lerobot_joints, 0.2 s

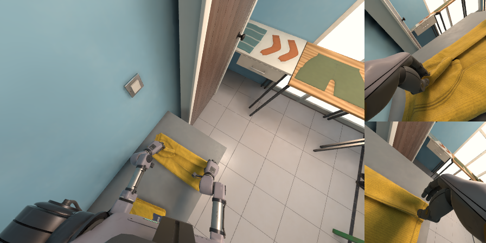R joints -32 -6 102 154 34 -150, 275 -155 57, 5 -2 -100, 95 -32 5, 32, tips 15 23 124, 23 71 125, 5 70 126, -13 70 122, -33 71 110. L joints -23 1 94 37 -34 -44, 311 202 36, 10 -13 -99, -92 37 -15, 0, tips 16 -48 120, 22 -61 126, 5 -57 125, -11 -52 122, -29 -53 109. Torso joints 663. Base. Camera 214 14 970, 35 9 -93, 25 -97 0
{"right_j1.pos": -31.6, "right_j2.pos": -6.0, "right_j3.pos": 102.2, "right_j4.pos": 154.2, "right_j5.pos": 33.6, "right_j6.pos": -149.6, "right_grip.pos": 34, "right_thumb_x.pos": 15.0, "right_thumb_y.pos": 23.3, "right_thumb_z.pos": 124.4, "right_index_x.pos": 22.6, "right_index_y.pos": 70.8, "right_index_z.pos": 125.3, "right_middle_x.pos": 5.0, "right_middle_y.pos": 70.2, "right_middle_z.pos": 125.5, "right_ring_x.pos": -12.9, "right_ring_y.pos": 70.5, "right_ring_z.pos": 121.6, "right_little_x.pos": -33.1, "right_little_y.pos": 70.9, "right_little_z.pos": 109.7, "left_j1.pos": -23.3, "left_j2.pos": 1.1, "left_j3.pos": 93.9, "left_j4.pos": 37.2, "left_j5.pos": -33.6, "left_j6.pos": -44.2, "left_grip.pos": 0, "left_thumb_x.pos": 15.9, "left_thumb_y.pos": -47.9, "left_thumb_z.pos": 120.2, "left_index_x.pos": 21.7, "left_index_y.pos": -60.8, "left_index_z.pos": 125.9, "left_middle_x.pos": 5.0, "left_middle_y.pos": -57.4, "left_middle_z.pos": 125.1, "left_ring_x.pos": -11.2, "left_ring_y.pos": -51.9, "left_ring_z.pos": 121.9, "left_little_x.pos": -29.3, "left_little_y.pos": -52.9, "left_little_z.pos": 109.4, "t1.pos": 662.9, "forward.pos": 0.0, "left.pos": 0.0, "turn_left.pos": 0.0}

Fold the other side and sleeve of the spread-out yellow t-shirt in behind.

{"right_j1.pos": -31.6, "right_j2.pos": -6.0, "right_j3.pos": 102.2, "right_j4.pos": 154.2, "right_j5.pos": 33.6, "right_j6.pos": -149.6, "right_grip.pos": 33, "right_thumb_x.pos": 15.1, "right_thumb_y.pos": 23.1, "right_thumb_z.pos": 124.4, "right_index_x.pos": 23.1, "right_index_y.pos": 70.8, "right_index_z.pos": 125.3, "right_middle_x.pos": 5.0, "right_middle_y.pos": 70.2, "right_middle_z.pos": 125.5, "right_ring_x.pos": -12.8, "right_ring_y.pos": 70.5, "right_ring_z.pos": 121.6, "right_little_x.pos": -32.9, "right_little_y.pos": 70.4, "right_little_z.pos": 109.7, "left_j1.pos": -22.9, "left_j2.pos": 0.7, "left_j3.pos": 93.8, "left_j4.pos": 34.4, "left_j5.pos": -35.2, "left_j6.pos": -41.9, "left_grip.pos": 0, "left_thumb_x.pos": 16.9, "left_thumb_y.pos": -58.9, "left_thumb_z.pos": 116.2, "left_index_x.pos": 20.6, "left_index_y.pos": -44.8, "left_index_z.pos": 120.9, "left_middle_x.pos": 5.0, "left_middle_y.pos": -50.5, "left_middle_z.pos": 123.1, "left_ring_x.pos": -11.2, "left_ring_y.pos": -53.9, "left_ring_z.pos": 121.9, "left_little_x.pos": -29.3, "left_little_y.pos": -54.9, "left_little_z.pos": 109.4, "t1.pos": 662.9, "forward.pos": -0.2, "left.pos": 0.1, "turn_left.pos": 0.0}
